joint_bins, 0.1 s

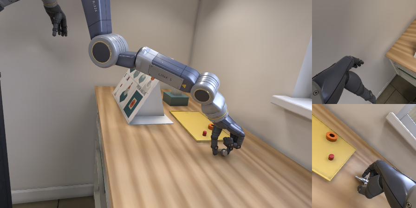R joints 68 22 16 53 22 -46 -48, 254 -659 855, 0 0 -100, 68 -74 0, 17, tips 15 23 124, 15 68 125, 6 44 73, -10 40 65, -21 39 59. L joints 62 43 -93 131 11 -108 69, 386 199 1131, 0 -1 -100, -91 -42 0, 96, tips 15 12 123, 21 -106 124, 4 -106 125, -13 -107 122, -28 -104 102. Torso joints 789. Base. Camera -421 -699 1184, 88 38 -30, 43 -90 12

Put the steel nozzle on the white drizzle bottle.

127 127 128 130 126 129 129 48 128 128 128 128 128 128 128 128 128 128 128 128 128 128 128 128 128 128 128 128 128 128 255 128 128 128 128 128 128 128 128 128 128 128 128 128 128 128 128 128 128 128
